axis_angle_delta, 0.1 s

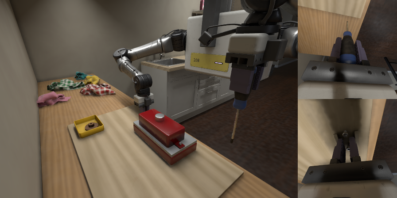R 354 -178 32, 0 0 -100, -100 3 0, 14. L 407 303 317, 0 0 -100, -100 3 0, 29. Base. Camera 761 436 427, -53 -75 -40, -80 59 -3

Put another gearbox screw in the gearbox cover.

right position: 0.0 0.0 0.0; gripper: 0.0
left position: 0.0 0.0 0.0; gripper: 0.0
base: 0.0 0.0 0.0
